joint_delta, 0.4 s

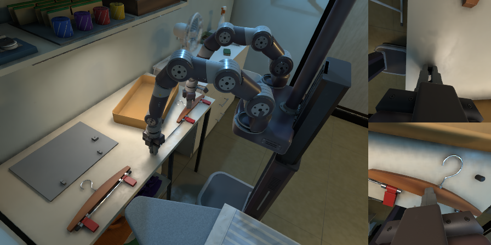R joints -18 51 29 79 0 21 -17, 458 -57 846, 0 0 -100, 57 -82 0, 0. L joints 23 58 14 93 -2 14 69, 426 347 837, 0 1 -100, 100 -1 0, 12. Torso joints 793. Base. Camera 0 912 1678, 33 -67 -67, -86 -51 8

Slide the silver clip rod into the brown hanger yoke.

R500506502497501493499500 L481493505509502493517488 B500500500
